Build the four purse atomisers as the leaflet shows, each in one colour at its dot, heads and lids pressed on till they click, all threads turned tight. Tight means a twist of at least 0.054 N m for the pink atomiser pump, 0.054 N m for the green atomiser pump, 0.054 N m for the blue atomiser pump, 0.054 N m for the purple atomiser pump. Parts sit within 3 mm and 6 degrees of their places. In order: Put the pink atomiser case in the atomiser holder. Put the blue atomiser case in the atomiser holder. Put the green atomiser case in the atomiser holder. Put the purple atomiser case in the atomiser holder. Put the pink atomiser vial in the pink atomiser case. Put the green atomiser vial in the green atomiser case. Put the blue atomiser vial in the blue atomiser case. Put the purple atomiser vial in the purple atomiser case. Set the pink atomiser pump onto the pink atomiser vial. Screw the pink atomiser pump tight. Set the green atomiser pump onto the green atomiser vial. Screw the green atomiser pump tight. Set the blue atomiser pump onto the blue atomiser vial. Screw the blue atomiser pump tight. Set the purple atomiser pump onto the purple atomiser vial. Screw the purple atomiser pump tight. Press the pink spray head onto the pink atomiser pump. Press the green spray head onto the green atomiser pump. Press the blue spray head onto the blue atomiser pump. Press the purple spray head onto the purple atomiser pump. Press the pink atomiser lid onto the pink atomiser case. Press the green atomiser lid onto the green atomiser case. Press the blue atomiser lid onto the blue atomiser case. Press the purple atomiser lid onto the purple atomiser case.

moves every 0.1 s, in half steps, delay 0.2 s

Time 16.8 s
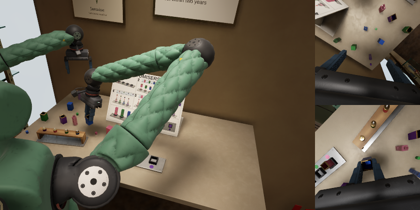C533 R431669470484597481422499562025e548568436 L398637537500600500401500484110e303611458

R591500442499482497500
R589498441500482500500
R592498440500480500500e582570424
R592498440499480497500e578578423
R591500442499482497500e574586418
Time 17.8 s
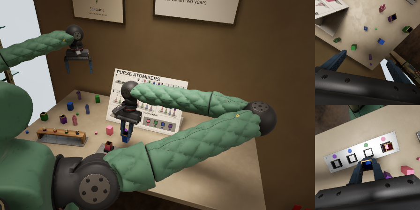C533 R479670440491597477406499533025e592613388 L398637537500600500401500484110e303611458

R537536476499492497500
R518532486
R505522494
R501510498
R499504497
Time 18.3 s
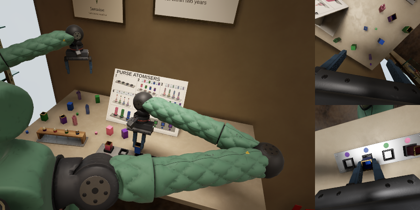C533 R488678435493597476404500527025e596632378 L398637537500600500401500484110e303611458

hold
hold
hold
hold
R499506497500498500500
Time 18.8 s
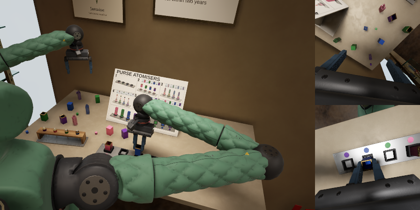C533 R488680435494597476404500527025e596633378 L398637537500600500401500484110e303611458

R499514497
R499520497
R499520497
R499516497
R499510497
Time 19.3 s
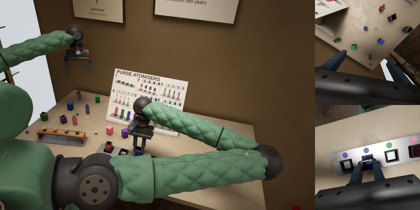C533 R488685435494597476404500526025e596633378 L398637537500600500401500484110e303611458

hold
R499498497
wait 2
R499496497500500500515 L499496497500500500460
R499494497 L499496497500500500460
L497496496500500500460
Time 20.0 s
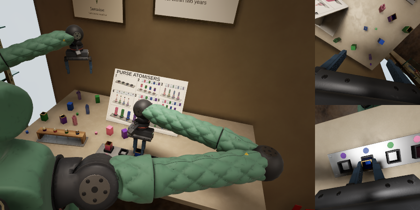C533 R488686435493597476404500526025e596634377 L398637537500600500401500484107e303611458

R499492497 L498500495500500500460
R499478497 L499510484500494500500e499496497
R500460500 L501526467500488500500e487488494
R509438504502498501500 L500542446500482500500e475504492
R522422513503494499500 L500558431501476498500
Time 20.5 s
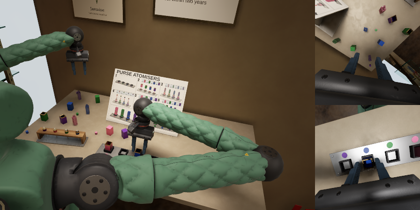C533 R489682435493597476404500526040e596634377 L399640534499600500402499480045e300609457

R547430532505490498500 L501568425501472498500
R567446549508486497500 L500570422500470500500
R578460554508484497500 L498566423498468499500
R582462556508484497500 L491566424498466499500
R580464555510484498500e498506495 L477560433500466500500
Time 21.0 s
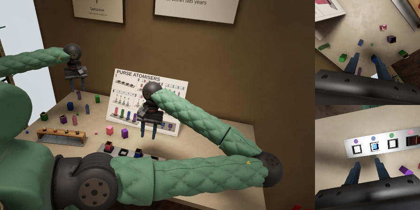C533 R505665447497598482401499515040e596640374 L399661512500600500413500452045e288617453

R579464557511484496500 L467552441500464500500
R579466557511484496500 L454542453498464499500
R581464558510484498500 L446534465498464499500
R583464559510482498500 L436524475500464500500
R581466558510482498500 L425516485500464500500
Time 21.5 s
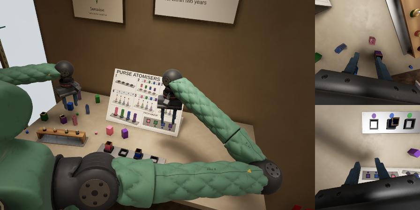C533 R525656462499599490400499501040e596644372 L389673499500600500432500427045e274625447

R575470552510484498500 L415506496500466500500
R571476551510486498500 L407502503500464500500e444500459
R560488541510488498500e502482501 L411500505500466500500
R548498533507490499500e502480501 L415498505500468500500e454504466
R531506519 L428500505500474500500
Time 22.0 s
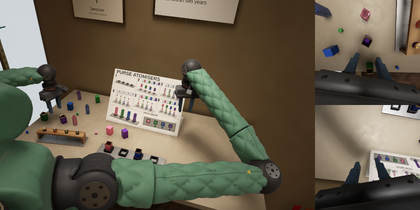C533 R545650476499600498401499487040e596644372 L367676499500600500460500408045e257625435

R513516509503498499500 L443510503500480500500
R506510505 L458508504500484500500
R500504500 L473510500500490500500
L487506498
L495502497
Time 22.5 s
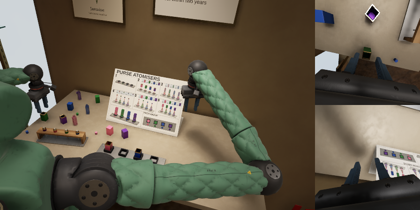C533 R550653480500600500401500484040e596644372 L352679500500600500478500403045e249627427

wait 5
R497496496 L497496496
hold
hold
hold
L499512497
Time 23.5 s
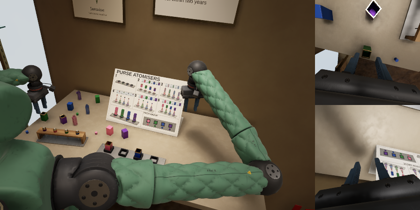C533 R549653479500600500401500484040e596644372 L352679500500600500477500403045e249628427

L500528500
L500534500
L498534499
L498524499
L498514499
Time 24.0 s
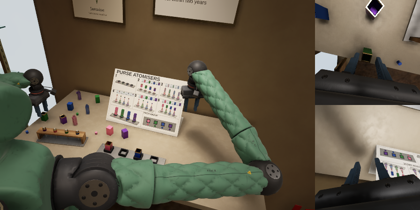C533 R550653480500600500401500484040e596644372 L352687500500600500477500403045e249631427

L498506499
hold
hold
L499498497500500500469
hold
hold
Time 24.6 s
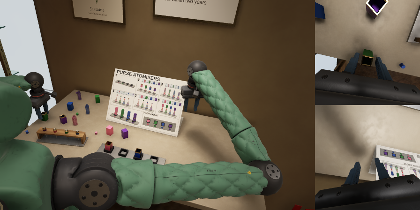C533 R550653479500600500401500484040e596644372 L352689500500600500477500403045e249633427

hold
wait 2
L499494497
L499476497
L502454496
L512430490
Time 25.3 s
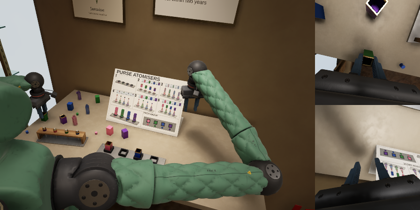C533 R550653480500600500401500484040e596644372 L352688500500600500477500403025e249632427

Re500488504 L526416484e520460519
L549420473e531460527
Re502486505 L570438461e539468535
L582468456
L588480452500502500500
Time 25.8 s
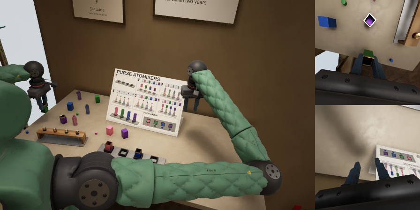C533 R550653479500600500401500484040e596645372 L361670496500600501477500403025e254622431

L590498448
L593496448
L594498448
L594498448499502497500
L592498449
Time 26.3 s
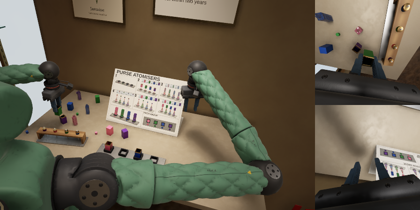C533 R549653480500600500401500484040e596644372 L386667483499600500477500403025e269620443

L593496448e579492543
L590496448
L590496448500502500500
L593498448
L592496449
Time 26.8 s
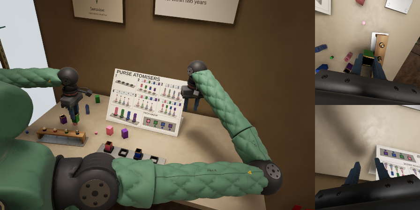C533 R550653479500600500401500484040e597644372 L415667468500600500475500403025e290618454

L591496451
L592496449
L593498448
L593498448501502498500
L592498449
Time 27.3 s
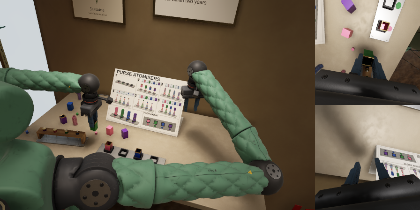C533 R550653480500600500401500484040e597644372 L438667456500600500475500403025e315616462

L592502449
L586514453
L572526458
L553538468500502500500
L532544480
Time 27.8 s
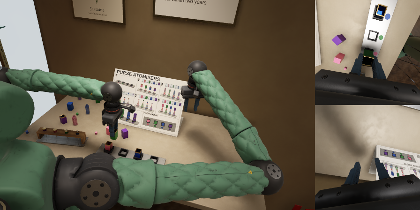C533 R550653479500600500401500484040e597643372 L463669444500600500474500403025e341617465

L514538489
L503526495
L500516496
L499506497
hold
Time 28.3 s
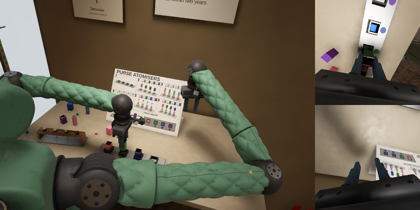C533 R549653480500600500401500484040e597643372 L470679440500600500473500404025e347622466

hold
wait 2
L499496497
L499502497
L499510497
L499518497
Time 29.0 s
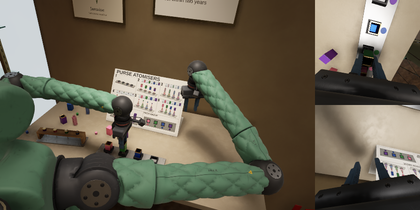C533 R550653479500600500401500484040e597643372 L470680440500600500473500404025e347622466

L499522497
L499522497
L499514497
L499508497
hold
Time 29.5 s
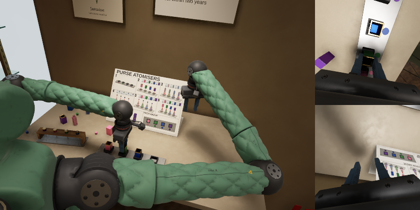C533 R550653480500600500401500484040e597643372 L470686440500600500473500404025e347625466

hold
L499498497501500498520
L499496497
L499494497
L498490499
L496476498
